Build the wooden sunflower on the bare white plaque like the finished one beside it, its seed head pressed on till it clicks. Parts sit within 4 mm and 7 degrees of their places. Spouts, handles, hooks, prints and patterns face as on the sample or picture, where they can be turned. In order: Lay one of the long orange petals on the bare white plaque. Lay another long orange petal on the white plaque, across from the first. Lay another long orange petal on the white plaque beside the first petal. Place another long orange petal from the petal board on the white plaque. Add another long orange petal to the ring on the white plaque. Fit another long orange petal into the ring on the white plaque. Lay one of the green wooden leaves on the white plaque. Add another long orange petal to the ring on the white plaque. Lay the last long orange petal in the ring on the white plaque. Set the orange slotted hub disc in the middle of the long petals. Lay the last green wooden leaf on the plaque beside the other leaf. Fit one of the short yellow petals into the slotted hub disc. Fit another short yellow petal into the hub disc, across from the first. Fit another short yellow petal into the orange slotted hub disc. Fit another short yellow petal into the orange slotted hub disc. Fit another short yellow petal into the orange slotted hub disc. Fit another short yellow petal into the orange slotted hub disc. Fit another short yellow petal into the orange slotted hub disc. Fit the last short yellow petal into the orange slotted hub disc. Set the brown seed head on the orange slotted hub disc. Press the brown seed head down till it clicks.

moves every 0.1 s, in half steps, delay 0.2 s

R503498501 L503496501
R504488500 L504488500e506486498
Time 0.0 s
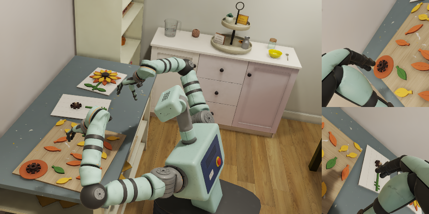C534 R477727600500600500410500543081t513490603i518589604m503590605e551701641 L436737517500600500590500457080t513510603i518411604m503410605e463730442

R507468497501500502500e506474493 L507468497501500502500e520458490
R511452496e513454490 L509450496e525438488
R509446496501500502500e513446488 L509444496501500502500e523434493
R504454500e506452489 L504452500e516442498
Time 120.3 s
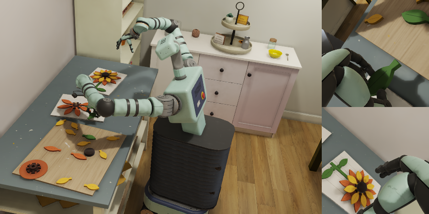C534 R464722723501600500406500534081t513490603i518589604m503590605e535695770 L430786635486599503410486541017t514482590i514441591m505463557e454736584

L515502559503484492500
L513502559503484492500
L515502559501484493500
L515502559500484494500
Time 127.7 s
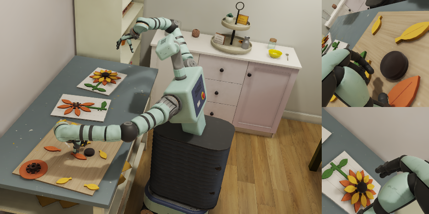C534 R464722723501600500406500534081t513490603i518589604m503590605e535695770 L426788559500600502458501409025t514487591i513435592m505463562e485740545

L501508487
L504506499
L505504502
hold
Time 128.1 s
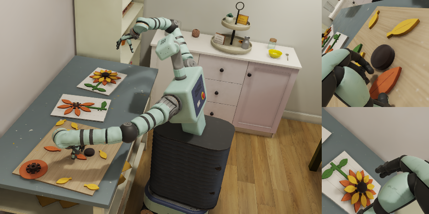C534 R464722723501600500406500534081t513490603i518589604m503590605e535695770 L425791555500600501462501408025t514487591i513435592m505463562e485741545

hold
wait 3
L507494506
hold
L505496502500500500500
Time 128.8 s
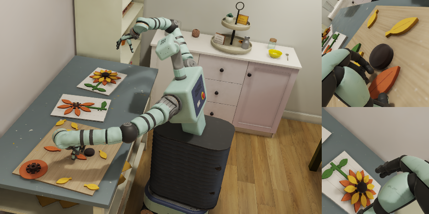C534 R464722723501600500406500534081t513490603i518589604m503590605e535695770 L425791555500600501462501408025t514487591i513435592m505463562e485741545

hold
hold
L500500504
L497502508502500499500
L499506507
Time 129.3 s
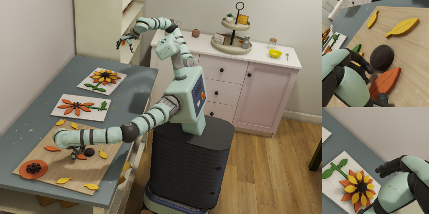C534 R464722723501600500406500534081t513490603i518589604m503590605e535695770 L425791555500600501462501408025t514487591i513435592m505463562e485741545

L501510504
L504514500
L506512500
L508506499
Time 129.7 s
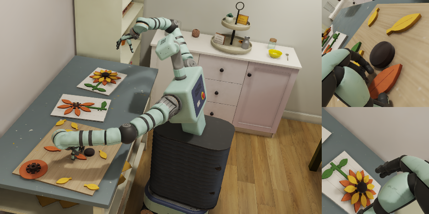C534 R464722723501600500406500534081t513490603i518589604m503590605e535695770 L424793556501600502462502408025t514487591i513435592m505463562e484743545

L511500500
L509502501
L506504500
Li500499500
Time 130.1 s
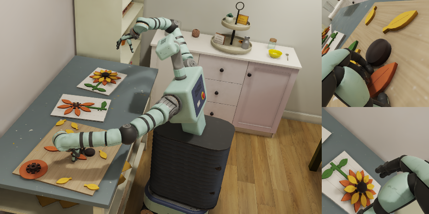C534 R464722723501600500406500534081t513490603i518589604m503590605e535695770 L425795556500600502462502408025t513487590i513435592m505463562e485743545

Lt501495500i501505500
hold
hold
Li500505500
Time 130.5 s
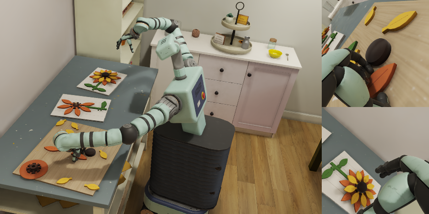C534 R464722723501600500406500534081t513490603i518589604m503590605e535695770 L426795556500600502462502408020t514484590i514438591m505463562e485743545

hold
Lt500501501i500500501
Li500501500
Lt500498500i500502500m500500497
hold
Lt500497500i500504500
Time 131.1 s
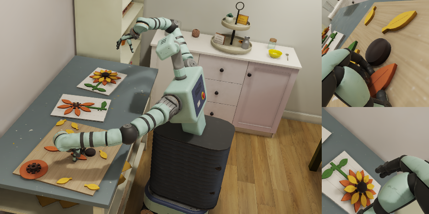C534 R464722723501600500406500534081t513490603i518589604m503590605e535695770 L426795556500600502462502408018t514483590i514441591m505463561e485743545

Lt500497500m500500497
hold
hold
Li501505499m500500497
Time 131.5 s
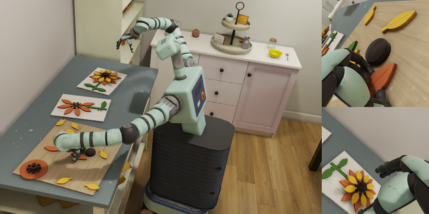C534 R464722723501600500406500534081t513490603i518589604m503590605e535695770 L426795556500600502462502408017t514482590i514441591m505463557e485743545

hold
L503488501
L503468501
L504460505501502502500
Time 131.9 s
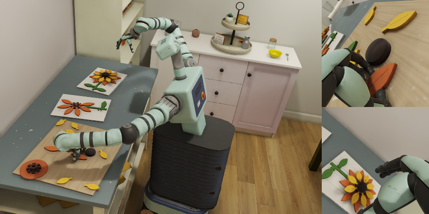C534 R464722723501600500406500534081t513490603i518589604m503590605e535695770 L426794556500600502462502408017t514482591i514441591m505463555e485743545

L504470509499508503500
L501480519499516503500i500504499
L498486527499522503500t500499499i500503499m500500501
L495490535497528503500
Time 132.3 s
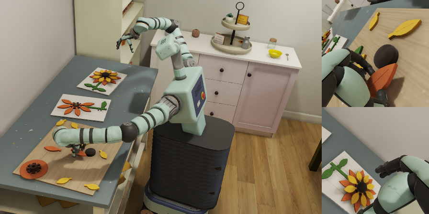C534 R464722723500600500406500534081t513490603i518589604m503590605e535695770 L425788558499600501454501411017t514482591i514441592m505463554e484740545

L494492539496534506500m500500502
L495492541496536506500
L496490543498536505500
L496492543498538505500
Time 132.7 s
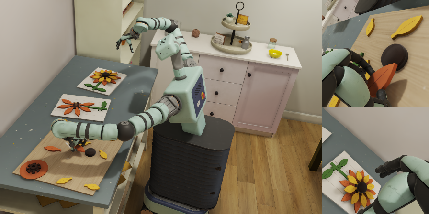C534 R464722723501600500406500534081t513490603i518589604m503590605e535695770 L423787565496600499435497424017t514482590i514441592m505463556e480741548

L495494541495538504500
L493492542495536504500
L493494542496536506500
L495494541496536506500
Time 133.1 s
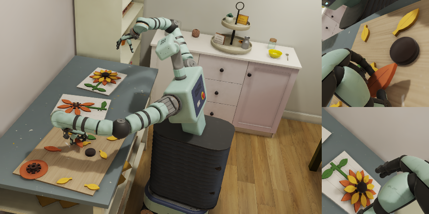C534 R464722723501600500406500534081t513490603i518589604m503590605e535695770 L421786575492600498415492449017t514482590i514441592m505463556e474741553

L495494541497536503500
L493496542497536503500
L493496542495536504500
L493494542495536504500
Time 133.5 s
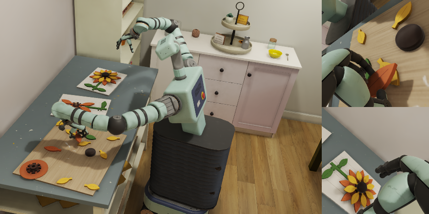C534 R464722723501600500406500534081t513490603i518589604m503590605e535695770 L419786583489599498405489471017t514482590i514441592m505463557e469740558

L493494542495536504500e475482534
L495496541495538504500e474478536
L495494541495536504500
L493494542495536504500
